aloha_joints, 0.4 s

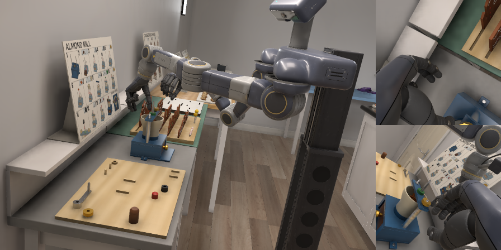R joints 58 48 -28 84 98 -102 -58, 471 -283 216, 22 48 -85, 31 79 53, 20, tips 15 30 124, 21 64 125, 4 64 125, -12 65 122, -28 67 109. L joints -31 93 -82 14 77 -77 21, 579 -189 167, -29 13 -95, -86 40 31, 68, tips 14 -6 124, 24 -89 125, 6 -89 125, -10 -40 66, -21 -39 59. Torso joints 590. Base. Camera 272 1210 549, 7 -95 -29, -99 -11 13
[-0.547, 1.625, -1.440, 0.244, 1.344, -1.344, 0.360, 0.71, 0.014, -0.006, 0.124, 0.024, -0.089, 0.125, 0.006, -0.089, 0.125, -0.010, -0.040, 0.066, -0.021, -0.039, 0.059, 1.012, 0.832, -0.487, 1.471, 1.708, -1.787, -1.015, 0.20, 0.015, 0.030, 0.124, 0.021, 0.064, 0.125, 0.004, 0.064, 0.125, -0.012, 0.065, 0.122, -0.028, 0.067, 0.109, 0.590, 0.000, 0.000, 0.000]

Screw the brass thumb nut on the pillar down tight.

[-0.562, 1.619, -1.438, 0.343, 1.311, -1.360, 0.473, 0.73, 0.015, -0.004, 0.124, 0.023, -0.090, 0.125, 0.006, -0.089, 0.125, -0.010, -0.040, 0.065, -0.021, -0.039, 0.059, 1.009, 0.832, -0.488, 1.474, 1.706, -1.784, -1.012, 0.21, 0.015, 0.029, 0.124, 0.021, 0.064, 0.125, 0.004, 0.065, 0.125, -0.012, 0.065, 0.122, -0.028, 0.067, 0.109, 0.590, 0.000, 0.000, 0.000]
